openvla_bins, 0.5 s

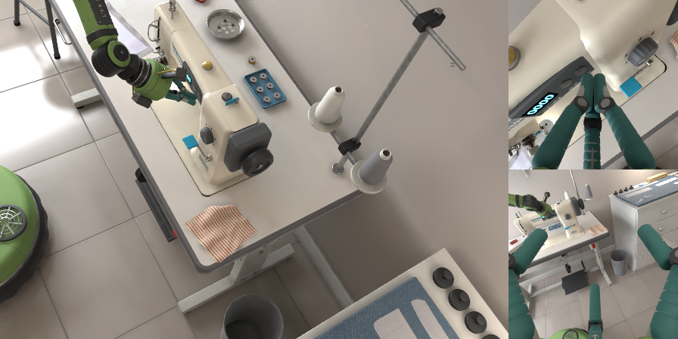R -719 102 796, 95 -9 31, 29 66 -69, 102. L -154 -170 1269, 65 28 71, 21 83 -52, 2. Camera 2021, 17 -47 -86

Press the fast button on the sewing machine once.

128 128 128 128 128 128 255 92 135 116 129 126 132 1
